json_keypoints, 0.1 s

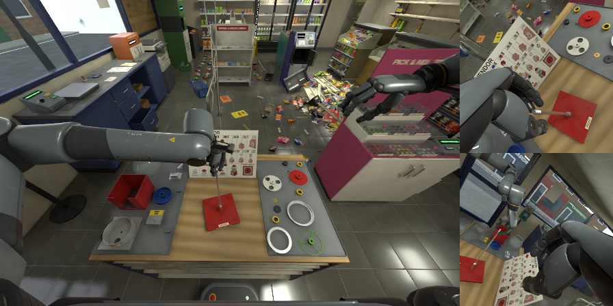R 518 -360 573, 8 40 -91, 17 90 41, 35, tips 17 21 124, 26 72 125, 6 72 124, -13 41 67. L 474 50 368, -29 10 -95, -90 30 31, 21, tips 17 -28 123, 25 -66 125, 6 -66 125, -13 -40 67. Base. Head 0 46. Camera 131 0 812, 70 0 -72, 0 -100 0
{"right": {"points": [508.2, -408.1, 682.6, 513.1, -385.0, 561.8, 522.5, -335.9, 584.0], "thumb": [16.9, 21.0, 123.6], "index": [25.8, 72.2, 124.9], "middle": [5.6, 72.0, 124.3], "ring": [-13.2, 40.7, 66.5]}, "left": {"points": [509.3, 38.0, 482.6, 455.8, 55.8, 374.7, 493.0, 43.4, 362.1], "thumb": [16.8, -28.1, 123.3], "index": [25.2, -65.6, 124.6], "middle": [5.6, -65.8, 124.7], "ring": [-13.1, -40.1, 66.7]}, "base": [0.0, 0.0, 0.000], "head": [0.000, 0.802]}

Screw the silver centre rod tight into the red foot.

{"right": {"points": [508.1, -408.1, 682.6, 513.1, -385.2, 561.8, 522.6, -335.7, 584.0], "thumb": [16.8, 20.2, 123.6], "index": [25.9, 72.2, 124.8], "middle": [5.6, 72.2, 124.3], "ring": [-13.3, 40.7, 66.6]}, "left": {"points": [510.9, 52.2, 482.4, 454.7, 44.8, 374.6, 494.1, 50.0, 361.8], "thumb": [16.9, -27.9, 123.3], "index": [25.2, -65.7, 125.3], "middle": [5.6, -66.2, 124.7], "ring": [-13.3, -39.9, 66.4]}}
